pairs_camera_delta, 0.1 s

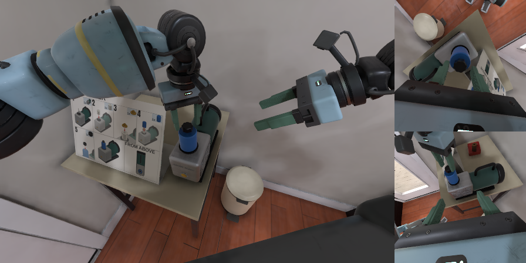R 154 -42 334, -69 24 68, 41 -65 64, 76. L -29 -25 406, 0 69 72, -92 28 -27, 50. Base. Head -12 46. Camera 1302, 0 -69 -72

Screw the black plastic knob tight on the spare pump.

R: position x=+0 y=+0 z=+0 | L: position x=+0 y=-13 z=-13 rotation rx=+0.0 ry=+0.0 rz=+0.1 | base forward=+0 left=+0 turn_left=+0.0 | head pan=-0.1 tilt=-0.1
